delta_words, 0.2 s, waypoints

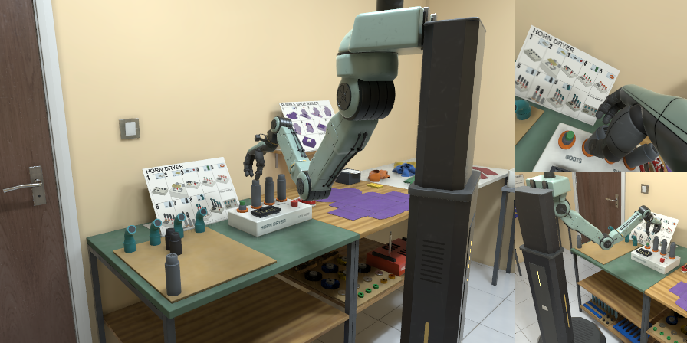R -25 356 1625, -17 99 -2, -51 -7 86, 44, tips 20 25 148, 31 88 150, 8 88 150, -13 48 80. Base. Camera 584, 0 21 98, 100 2 0

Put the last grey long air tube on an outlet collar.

R left 36 down 11 near 91 tipaway 0 open 1t500500500i500500500m500501499r500500499 B500500500
